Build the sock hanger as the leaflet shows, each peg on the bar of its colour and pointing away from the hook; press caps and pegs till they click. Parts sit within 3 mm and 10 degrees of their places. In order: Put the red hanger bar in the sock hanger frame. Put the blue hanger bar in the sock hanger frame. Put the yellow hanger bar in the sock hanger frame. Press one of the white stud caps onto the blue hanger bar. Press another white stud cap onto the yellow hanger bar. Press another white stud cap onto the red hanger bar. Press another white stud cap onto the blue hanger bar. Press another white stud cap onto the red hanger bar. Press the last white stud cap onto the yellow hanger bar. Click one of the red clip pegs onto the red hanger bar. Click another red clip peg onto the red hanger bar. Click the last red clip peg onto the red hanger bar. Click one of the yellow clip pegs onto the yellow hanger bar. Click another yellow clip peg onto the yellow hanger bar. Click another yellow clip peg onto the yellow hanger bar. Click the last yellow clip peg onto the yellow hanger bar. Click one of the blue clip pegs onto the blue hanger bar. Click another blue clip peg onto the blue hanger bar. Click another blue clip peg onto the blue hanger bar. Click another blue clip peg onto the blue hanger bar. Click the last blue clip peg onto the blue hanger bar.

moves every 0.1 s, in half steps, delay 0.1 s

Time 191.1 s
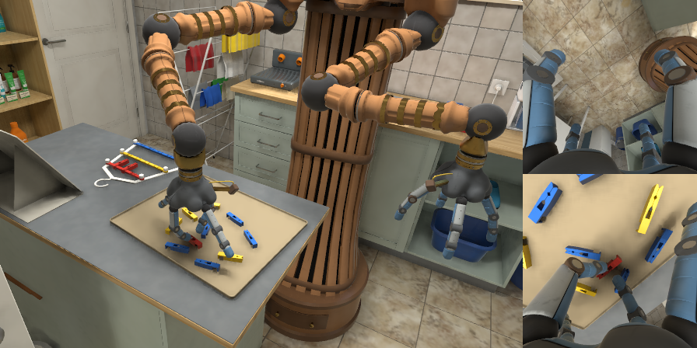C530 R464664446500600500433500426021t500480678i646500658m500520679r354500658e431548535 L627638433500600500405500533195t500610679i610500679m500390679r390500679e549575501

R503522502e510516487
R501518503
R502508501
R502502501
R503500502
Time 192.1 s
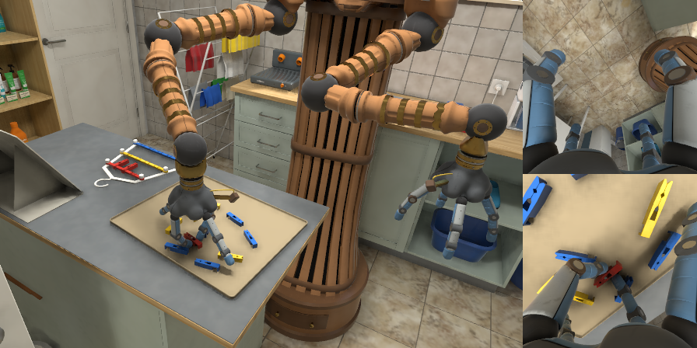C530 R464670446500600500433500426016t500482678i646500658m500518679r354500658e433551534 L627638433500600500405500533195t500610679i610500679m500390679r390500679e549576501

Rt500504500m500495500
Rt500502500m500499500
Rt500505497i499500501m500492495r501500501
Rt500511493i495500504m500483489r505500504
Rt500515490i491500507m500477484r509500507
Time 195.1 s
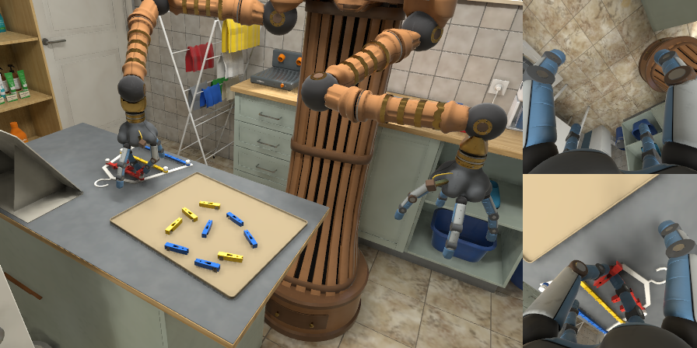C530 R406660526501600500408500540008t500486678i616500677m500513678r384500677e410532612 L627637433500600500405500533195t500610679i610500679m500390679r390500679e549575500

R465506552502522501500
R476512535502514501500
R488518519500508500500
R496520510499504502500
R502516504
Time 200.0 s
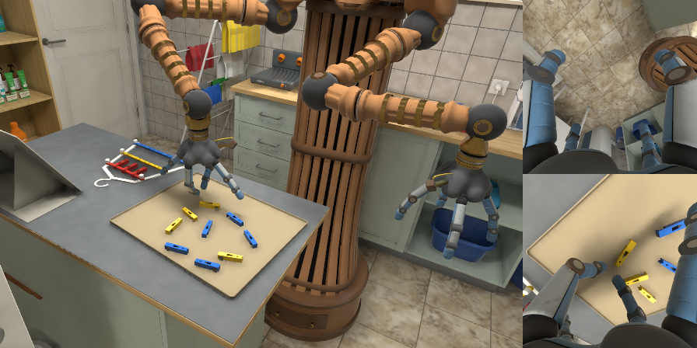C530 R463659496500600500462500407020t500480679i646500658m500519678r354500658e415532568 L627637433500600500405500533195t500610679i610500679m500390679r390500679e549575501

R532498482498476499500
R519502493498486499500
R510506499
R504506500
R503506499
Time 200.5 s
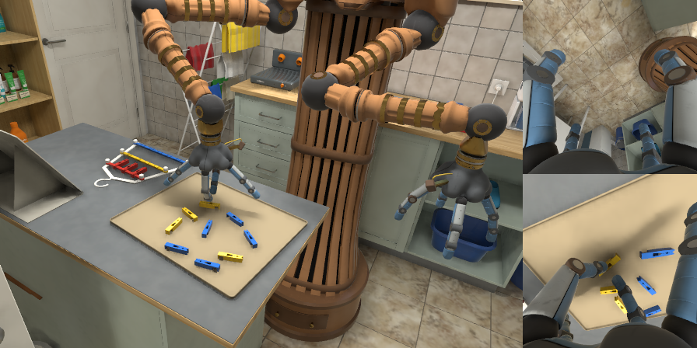C530 R471660491500600500483500401020t500480679i646500658m500519678r354500658e417534561 L627638433500600500405500533195t500610679i610500679m500390679r390500679e549575501

R502502501500500500500
hold
R502498501
hold
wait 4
R503514502e504508490
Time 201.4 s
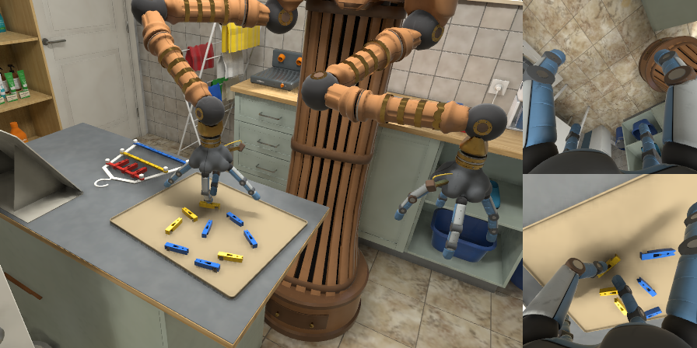C530 R471661491500600500483500401020t500480679i646500658m500519678r354500658e417535560 L627638433500600500405500533195t500610679i610500679m500390679r390500679e549575501

R503528502
R502530501
R502524501
R502518504
R503510502
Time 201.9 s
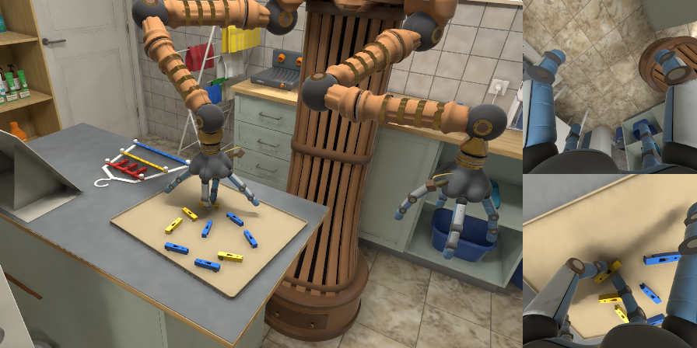C530 R471668491500600500483500401020t500480679i646500658m500519678r354500658e418539559 L627638433500600500405500533195t500610679i610500679m500390679r390500679e549575501

hold
R502500501
Rt500503500m500498501
Rt500505500m500496501
Rt500505500m500495500
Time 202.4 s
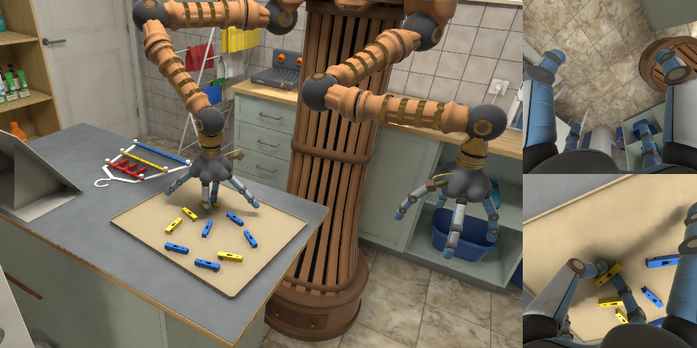C530 R471669491500600500483500401018t500482679i646500658m500519679r354500658e418540559 L627638433500600500405500533195t500610679i610500679m500390679r390500679e549575501

R503498502t500505500m500494500
Rt500506500m500494500
Rt500506497i498500502m500491495r502500502
Rt500511492i493500506m501483488r507500506
Rt500516488m501475482r508500506
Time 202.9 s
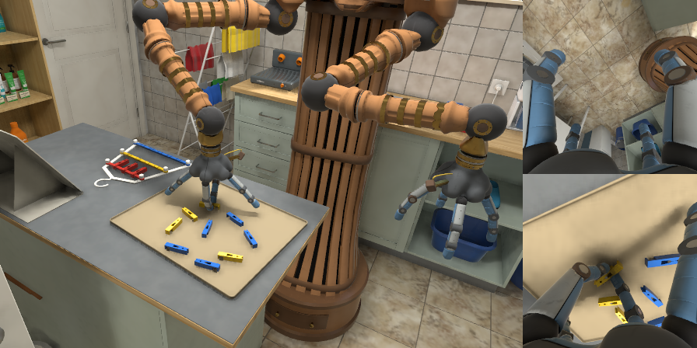C530 R471669491500600500483500401009t500486680i645500658m500515680r355500658e418540559 L627638433500600500405500533195t500610679i610500679m500390679r390500679e549575501

Ri492500506m500477485r508500506
Ri492500506r508500506
Rt500516491i492500506r508500505
Ri492500505r508500505
Ri492500505r508500505
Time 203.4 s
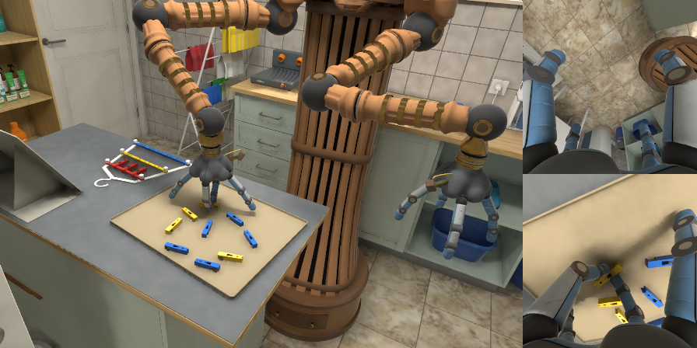C530 R471669491500600500483500401008t500486678i633500668m500514678r368500668e418540559 L627638433500600500405500533195t500610679i610500679m500390679r390500679e549575501

R502496501i492500505r508500505
R501480503i492500505r508500505
R499462506500502500500i492500504r509500504e499472506 Le501498498
R488452516500510500500r508500504
R477456526500518500500
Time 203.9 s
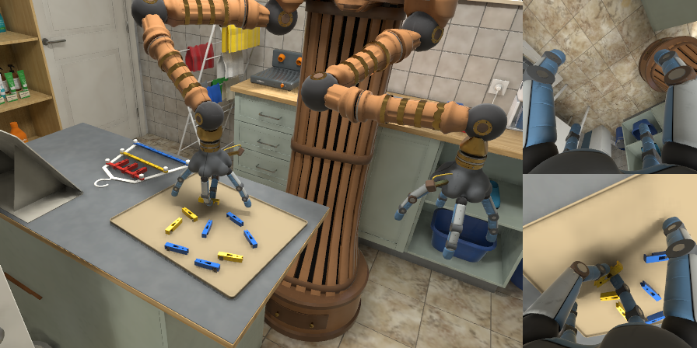C530 R470664492500600500481500402008t500486679i620500675m500514678r381500675e417537560 L627638433500600500405500533195t500610679i610500679m500390679r390500679e549575501

R459474543500528500500i496500502
R442490558500538500500e479488572
R424498573500550500500e478488588
R412500584500558500500e479490605
R404500593500562500500e483494617 Le503508499
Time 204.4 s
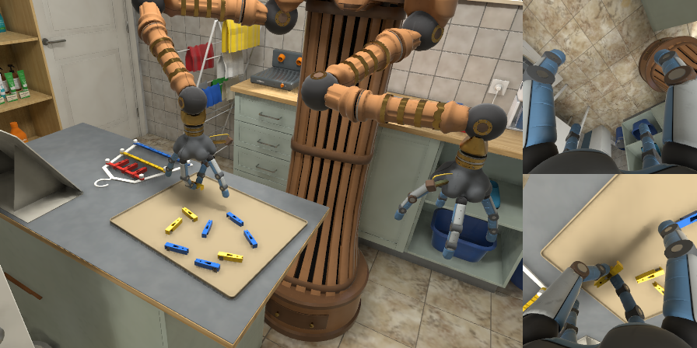C530 R454659506500600500447500415008t500487679i616500677m500514678r384500677e412530579 L627637433500600500405500533195t500610679i610500679m500390679r390500679e549575501

R402498597500564500500e491494624
R402496597502566501500e499494615
R401498594502566501500e505492609
R401500594500564500500e511494606
R400498596500564500500e516494602
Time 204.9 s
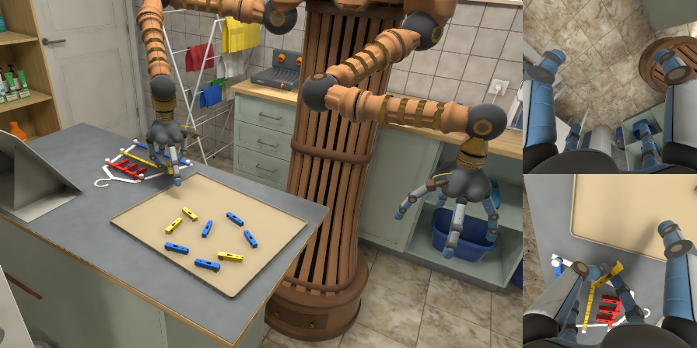C530 R426660533500600500408500462008t500487679i616500677m500514678r384500677e411528613 L627638433500600500405500533195t500610679i610500679m500390679r390500679e549576500

R400498596502566501500e519496587
R400496596502566501500e521498577
R404498593501562503500e521502572
R408498586501560503500e520504562
R422498576502552501500e516506546
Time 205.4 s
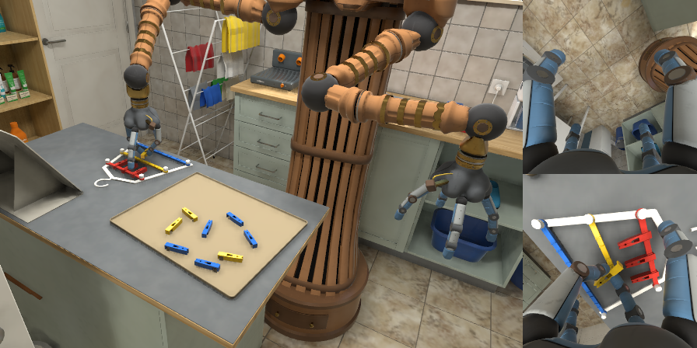C530 R399660559500600500403500523008t500487679i616500677m500514678r384500677e417526639 L627637433500600500405500533195t500610679i610500679m500390679r390500679e549576500

R435498563500544500500e511508531
R453504546501532503500e508508521
R470512533501520503500e502516508
R485520517501510503500e499518502
R496520507500504500500e496518495
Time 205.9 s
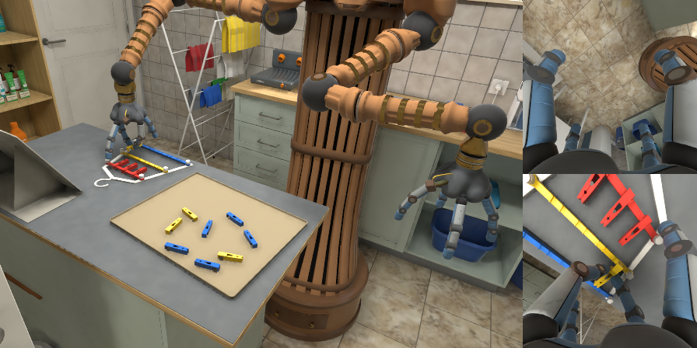C530 R384662572500600500415500553008t500487679i616500677m500514678r384500677e420528648 L627638433500600500405500533195t500610679i610500679m500390679r390500679e549576500

R501516503500502500500e495514492
R502510501
hold
hold
hold
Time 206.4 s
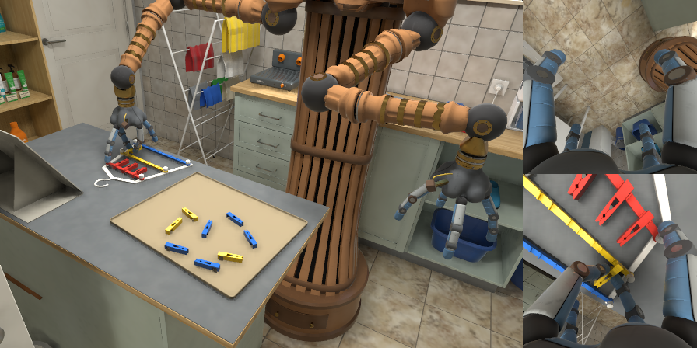C530 R384665573500600500416500554008t500487679i616500677m500514678r384500677e420531647 L627638433500600500405500533195t500610679i610500679m500390679r390500679e549576500

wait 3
R503502502500498500500
R504508500
R504510500500498500500
R503510502
R502510501
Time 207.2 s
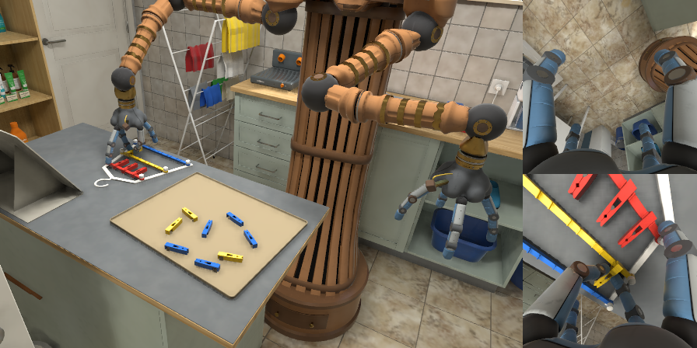C530 R384667573500600500415500553008t500487679i616500677m500514678r384500677e419532647 L627638433500600500405500533195t500610679i610500679m500390679r390500679e549576500

R502510501
R503510502
R502510504
R502508504
R503506502t500516490m500479487
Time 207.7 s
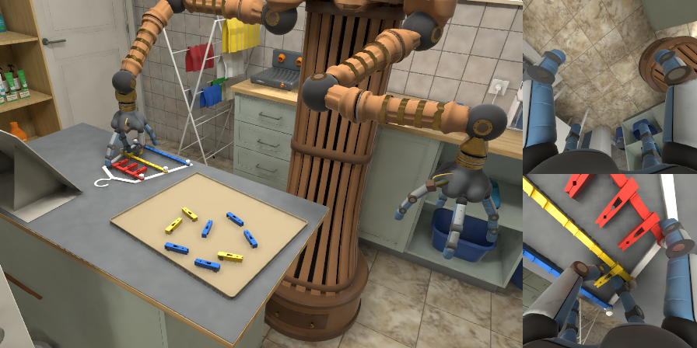C530 R384670572500600499415500553008t500487679i620500675m500514678r384500677e419534647 L627638433500600500405500533195t500610679i610500679m500390679r390500679e549576500

hold
hold
R503502502t500512493i497500501m500483491
R503500502t500504498i499500500m500494497
R503498502t500499500i500500501m500501500
